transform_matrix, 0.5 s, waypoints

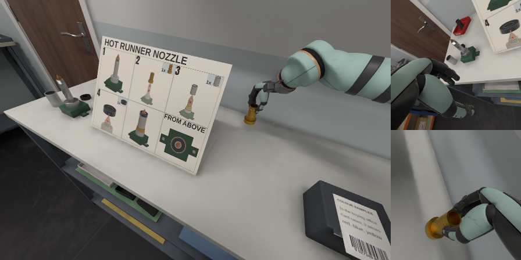R 610 -341 110, 1 0 -100, 100 -5 1, 22, tips 13 23 104, 17 59 105, 3 57 105. L 562 339 203, 0 0 -100, -100 0 0, 51, tips 13 -7 105, 18 -71 106, 3 -71 105. Base. Head -14 24. Camera 247 -24 372, 72 -22 -66, -23 -97 8
right matrix: 0.047 0.999 0.010 0.610 0.999 -0.047 0.004 -0.341 0.004 0.010 -1.000 0.110; gripper: 0.022; thumb: 0.013 0.023 0.104; index: 0.017 0.059 0.105; middle: 0.003 0.057 0.105
left matrix: -0.002 -1.000 0.004 0.562 -1.000 0.002 0.002 0.339 -0.002 -0.004 -1.000 0.203; gripper: 0.051; thumb: 0.013 -0.007 0.105; index: 0.018 -0.071 0.106; middle: 0.003 -0.071 0.105
base: 0.000 0.000 0.000
head: -0.249 0.420

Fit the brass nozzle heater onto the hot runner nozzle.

right matrix: 0.164 0.986 0.002 0.464 0.986 -0.164 0.001 -0.232 0.001 0.002 -1.000 0.187; gripper: 0.007; thumb: 0.015 0.039 0.099; index: 0.017 0.046 0.101; middle: 0.003 0.053 0.103
left matrix: -0.002 -1.000 0.004 0.562 -1.000 0.002 0.001 0.339 -0.001 -0.004 -1.000 0.203
head: -0.247 0.421
